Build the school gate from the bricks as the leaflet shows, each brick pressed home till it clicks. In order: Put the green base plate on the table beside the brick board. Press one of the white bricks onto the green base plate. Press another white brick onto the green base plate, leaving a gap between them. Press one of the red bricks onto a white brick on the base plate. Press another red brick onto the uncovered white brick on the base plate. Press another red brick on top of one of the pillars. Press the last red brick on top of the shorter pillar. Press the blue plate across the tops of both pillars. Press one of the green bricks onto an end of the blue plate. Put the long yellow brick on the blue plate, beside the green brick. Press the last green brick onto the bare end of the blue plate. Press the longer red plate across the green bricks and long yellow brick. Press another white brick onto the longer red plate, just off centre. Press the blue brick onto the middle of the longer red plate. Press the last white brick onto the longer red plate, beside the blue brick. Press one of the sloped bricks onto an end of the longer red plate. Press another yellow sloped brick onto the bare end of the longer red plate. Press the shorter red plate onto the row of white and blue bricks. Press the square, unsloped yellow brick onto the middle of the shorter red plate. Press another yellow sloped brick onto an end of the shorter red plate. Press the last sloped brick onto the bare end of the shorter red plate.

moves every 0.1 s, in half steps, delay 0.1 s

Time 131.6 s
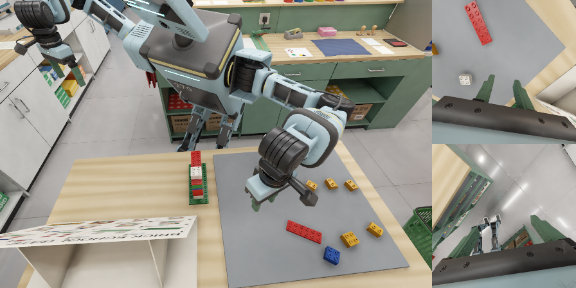C548 R368604425501600500412501548110e361550502 L538633312500600501417500444041e586597368

L588526451498474501500
L586524450498476501500
L586526450500476500500
L584526451500474500500
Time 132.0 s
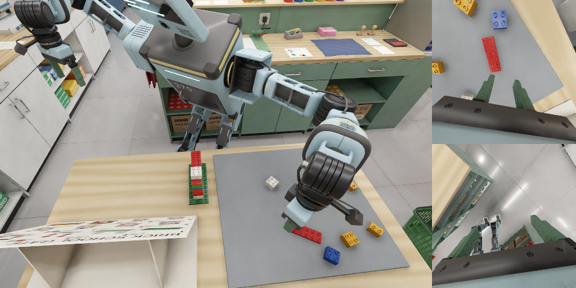C548 R368604425501600500412501548110e361551502 L557638302500600501429500430041e588598370

L586526450497474499500
L581524454499476498500
L571522458500476500500
L552518468498480501500
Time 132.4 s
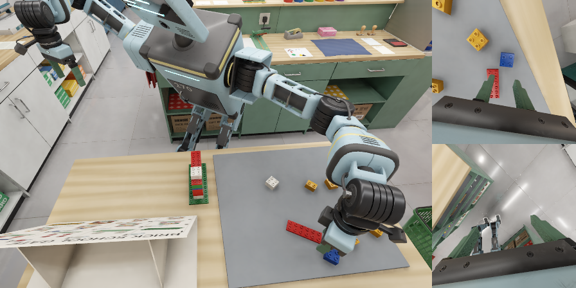C548 R368604425501600500412501548110e361550502 L575644292499600501444500417041e584599367

L531512481497486499500
L513504490499492498500
hold
hold
